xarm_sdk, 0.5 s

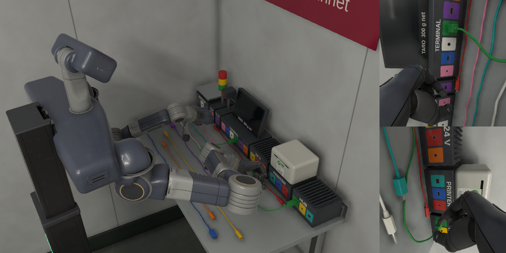R 546 -211 81, 17 -69 -71, 98 21 2, 5, tips 15 32 124, 15 61 126, 6 43 75, -10 40 66, -21 39 59. L 608 260 80, 34 61 -71, -88 47 -3, 5, tips 15 -32 125, 16 -61 125, 6 -44 74, -10 -40 66, -22 -39 60. Base. Camera -183 -990 1091, 41 71 -57, 85 -52 -5
right.set_servo_cartesian([546.4, -211.5, 80.7, 178.3, 44.9, 101.1])
right.set_gripper_position(44)
right.move_thumb(14.6, 32.1, 124.3)
right.move_index(15.4, 60.6, 125.9)
right.move_middle(6.4, 43.5, 74.7)
right.move_ring(-9.6, 40.1, 66.0)
right.move_little(-21.3, 38.7, 59.5)
left.set_servo_cartesian([607.8, 259.5, 80.4, -178.0, 44.7, -116.4])
left.set_gripper_position(44)
left.move_thumb(14.9, -32.5, 124.6)
left.move_index(15.5, -61.2, 125.3)
left.move_middle(6.5, -43.7, 74.2)
left.move_ring(-10.2, -40.0, 66.1)
left.move_little(-21.7, -39.1, 59.6)
base.move(0.0, 0.0, 0.0)

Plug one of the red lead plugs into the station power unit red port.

right.set_servo_cartesian([575.8, -214.6, 74.8, 178.4, 44.9, 101.2])
right.set_gripper_position(45)
right.move_thumb(14.6, 32.5, 124.3)
right.move_index(15.1, 61.0, 125.9)
right.move_middle(6.4, 43.4, 74.2)
right.move_ring(-9.7, 40.0, 66.1)
right.move_little(-21.4, 39.1, 58.9)
left.set_servo_cartesian([634.9, 256.2, 74.0, -178.0, 44.6, -116.4])
left.set_gripper_position(46)
left.move_thumb(14.9, -32.7, 124.6)
left.move_index(15.4, -61.1, 125.2)
left.move_middle(6.5, -43.8, 73.8)
left.move_ring(-10.3, -40.8, 65.5)
left.move_little(-21.1, -38.9, 59.4)
